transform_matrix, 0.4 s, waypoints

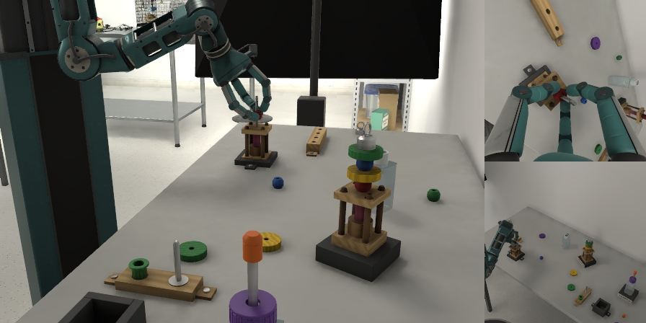R 309 310 121, 50 32 -81, 81 -51 30, 17, tips 0 -19 152, 9 5 147, -18 10 152. Base. Camera 1097 -422 372, -72 62 -33, 66 75 -1
matrix: 0.314 0.808 0.498 0.309 0.801 -0.507 0.319 0.310 0.510 0.299 -0.806 0.121; gripper: 0.017; thumb: 0.000 -0.019 0.152; index: 0.009 0.005 0.147; middle: -0.018 0.010 0.152
base: 0.000 0.000 0.000

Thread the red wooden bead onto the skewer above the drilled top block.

matrix: 0.313 0.809 0.498 0.309 0.800 -0.507 0.320 0.310 0.511 0.299 -0.806 0.103; gripper: 0.002; thumb: 0.000 -0.012 0.149; index: 0.010 0.005 0.147; middle: -0.009 0.005 0.148
